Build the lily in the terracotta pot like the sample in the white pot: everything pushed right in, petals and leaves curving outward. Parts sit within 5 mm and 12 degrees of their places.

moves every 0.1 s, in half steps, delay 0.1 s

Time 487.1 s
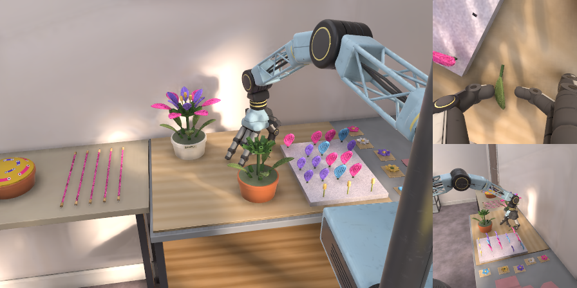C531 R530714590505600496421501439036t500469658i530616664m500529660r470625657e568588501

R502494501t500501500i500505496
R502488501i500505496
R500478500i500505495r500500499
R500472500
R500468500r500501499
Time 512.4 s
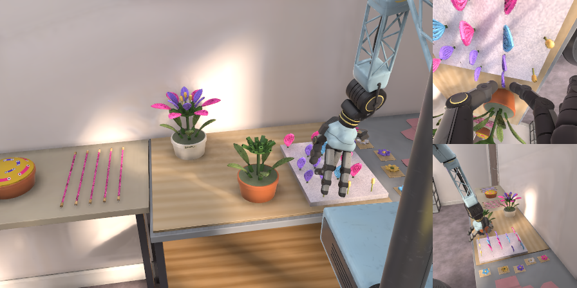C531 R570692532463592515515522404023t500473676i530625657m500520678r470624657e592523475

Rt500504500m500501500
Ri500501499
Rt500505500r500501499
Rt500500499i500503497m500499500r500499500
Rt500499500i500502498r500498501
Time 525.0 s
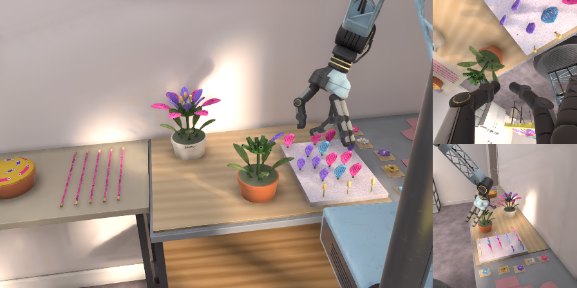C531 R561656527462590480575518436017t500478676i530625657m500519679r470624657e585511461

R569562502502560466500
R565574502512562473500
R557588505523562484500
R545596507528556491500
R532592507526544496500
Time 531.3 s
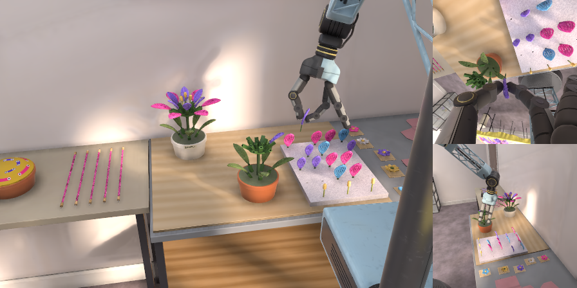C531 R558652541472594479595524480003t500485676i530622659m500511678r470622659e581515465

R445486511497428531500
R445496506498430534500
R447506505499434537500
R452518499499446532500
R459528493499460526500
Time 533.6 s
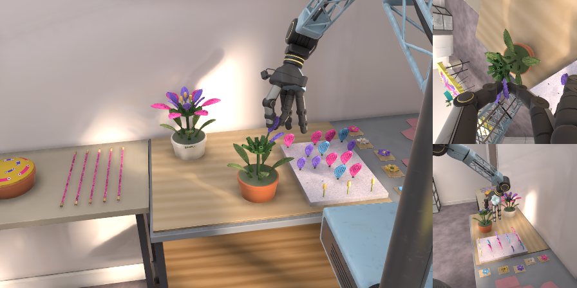C531 R536658540467581452564557552003t500485676i530622659m500511678r470622659e584534483

hold
hold
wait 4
R499506497
R495512496
R493514495
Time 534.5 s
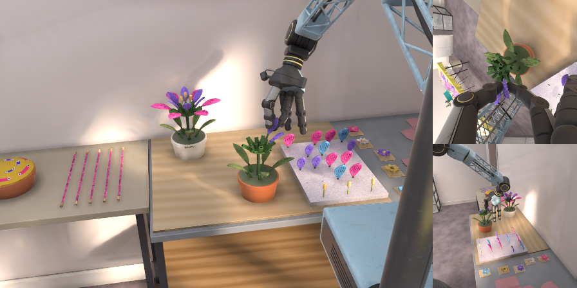C531 R535659539467581452564557552003t500485676i530622659m500511678r470622659e584535483

R495510496
R497506497
hold
R500500500
hold
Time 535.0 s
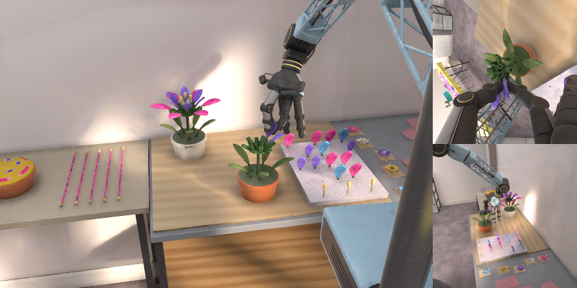C531 R534661539467581452564557552003t500485676i530622659m500511678r470622659e583536484

hold
Rt500501500m500499500
Rt500499500m500501500
hold
Rt500498500m500501500
Rt500498500m500502500
Rt500496500m500503500
Rt500495500i500501499m500507500r500501499
Rt500496500i500502498
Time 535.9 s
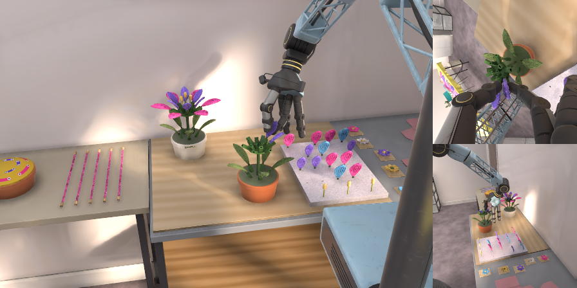C531 R534661539467581452564557552009t500482676i530622659m500514678r470622659e583536484

Rr500502498
hold
Ri500504497r500503497
Rr500504496
R503496503i500503497
R506492507
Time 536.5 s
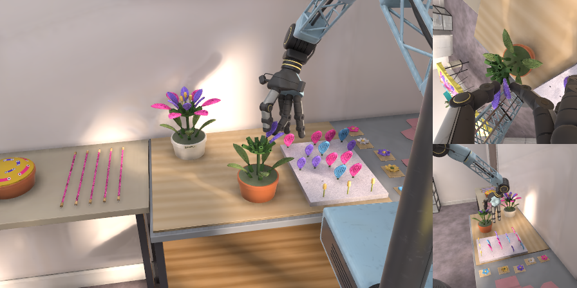C531 R534661539467581452564557552017t500479676i530623659m500519678r470621660e583536484

R510486513
R514480517
R517478521
R518480519
R511486514
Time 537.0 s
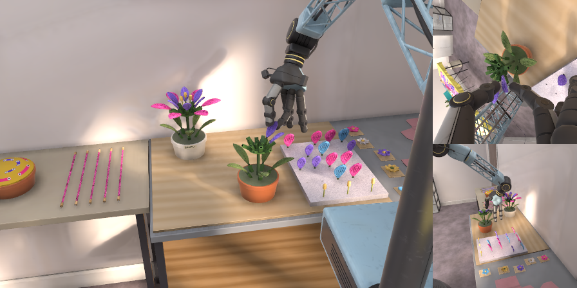C531 R537658542467581452564557552017t500479676i530625657m500519678r470622660e585536484

R508492508
R503496503
hold
hold
hold
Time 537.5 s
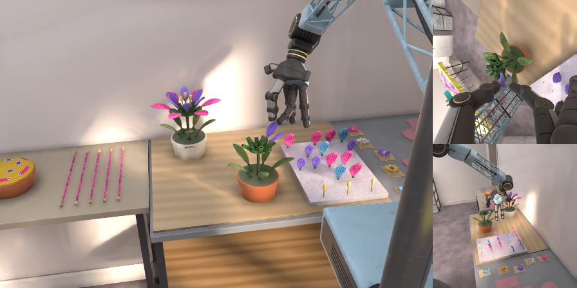C531 R539655544467581452564557552017t500479676i530625657m500519678r470622660e586536484

R517488512
R535480524502498501500
R559496520512494503500
R570520505523486503500
R564534493540474504500
R549538489555464505500
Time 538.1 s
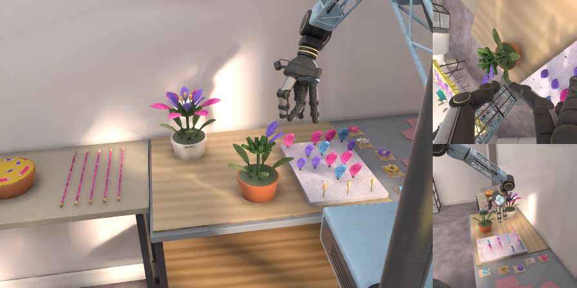C531 R549655548468584457560553560017t500479676i530625657m500519678r470622660e591533483

R537540486563460502500e512428439
R532542486563460497500e500436441
R525546487558460493500
R522550490555460489500
R518554493554460487500
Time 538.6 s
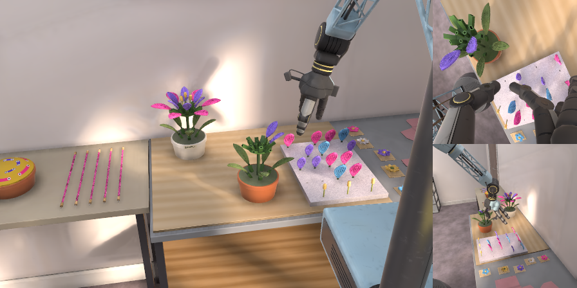C531 R559666546475596490535518592017t500479676i530625657m500519678r470622660e594518471

R515560496553462484500
R512566499549464482500
R507568503543466482500
R503566508537472481500
R499554508525484487500
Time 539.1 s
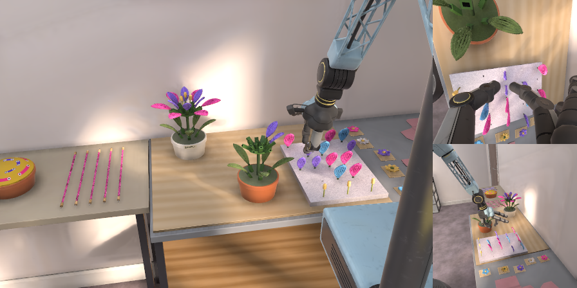C531 R564683547484594530497469595017t500479676i530625657m500519678r470622660e594518471

R496540509511494494500
R499522506
hold
hold
hold
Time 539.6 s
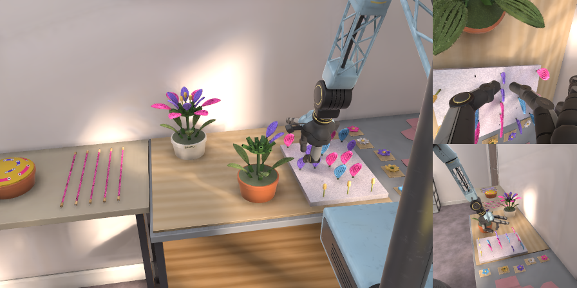C531 R563691549487591540488459590017t500479676i530625657m500519678r470622660e588524475

hold
hold
hold
R499508502
R499518506
R498530510
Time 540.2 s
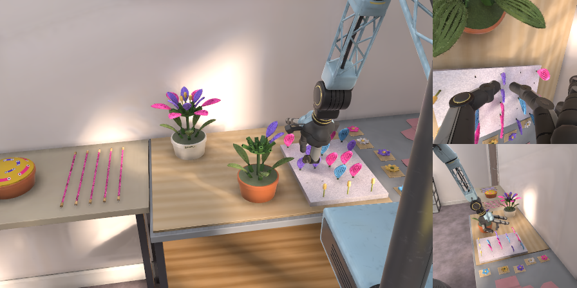C531 R563692549487591540488459590017t500479676i530625657m500519678r470622660e588524476

R496534514
R495534515
R494532513
R496526509
R498516505
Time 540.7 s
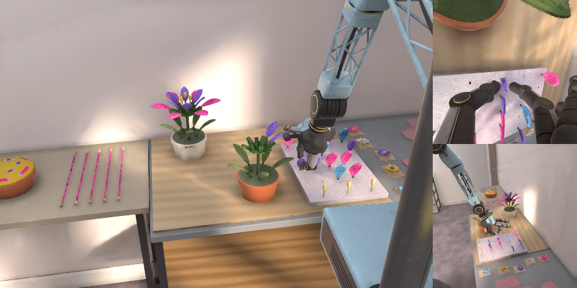C531 R562701552487591539488459591017t500479676i530625657m500519678r470622660e586532481

R500508504
hold
R500500500
hold
hold
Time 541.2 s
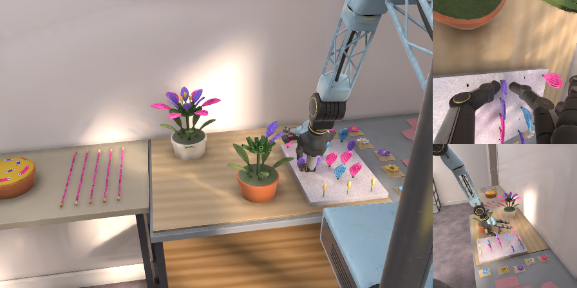C531 R562703553487591540488459590017t500479676i530625657m500519678r470622660e586534483

hold
Rt500504500m500496500r500503497
Rt500505500m500494500
Rt500505500
Rt500505500m500494500
Rt500505500m500494500
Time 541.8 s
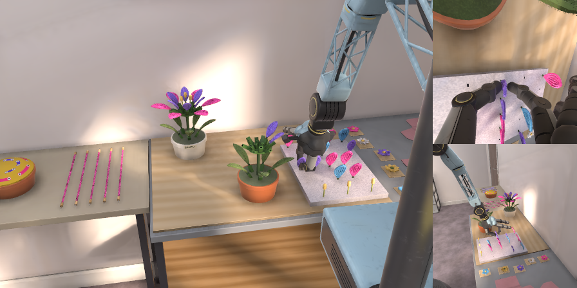C531 R562703553487591540488459590008t500483676i530625657m500514678r470621661e586534483

Rt500505500m500494500
Rt500501500m500498499
Ri500498502m500498498r500503497
Rt500500499i500497503r500502498
Ri500496503
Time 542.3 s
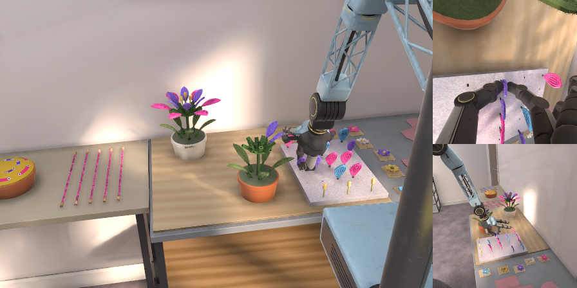C531 R562702553487591540488459590003t500485676i530624657m500512678r470620661e586534483

hold
hold
R500492500
R500480500
R500464500
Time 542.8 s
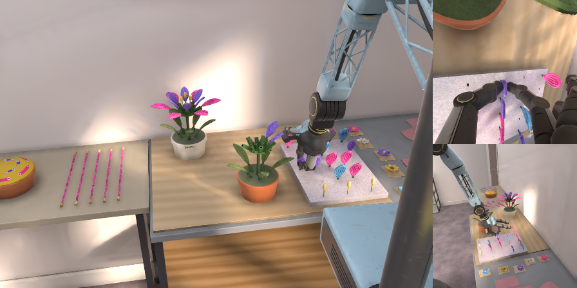C531 R562702553487591540488459590003t500485676i530621660m500512678r470619662e586533482

R500450500
R500438500
R500434500i500499501m500499500r500503497
R502444501
R502462501
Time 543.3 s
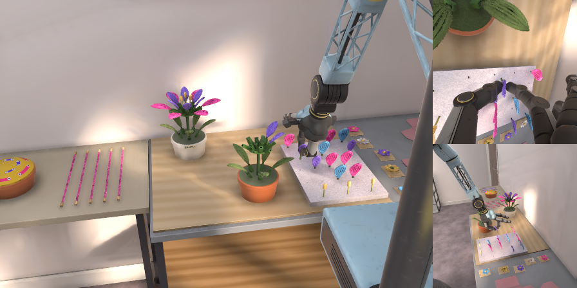C531 R562687553487591540488459590003t500485676i530620660m500512678r470618663e587524475

R500482500
R500494500
hold
hold
R500482500498500505500
R498466499492502512500
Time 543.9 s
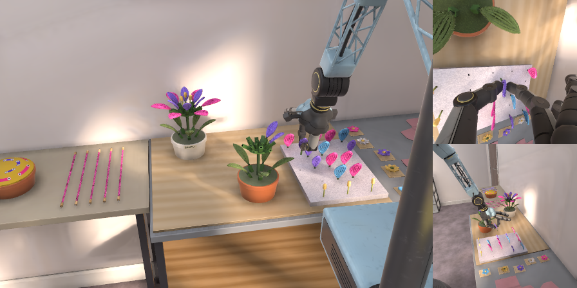C531 R562684553487591540488459590004t500485676i530620661m500512678r470617664e587520472

R500462500489504519500
R497472501486504522500
R498476504486504522500e593504506
R497474501486504522500e583506504
R496472498485504524500e580510503
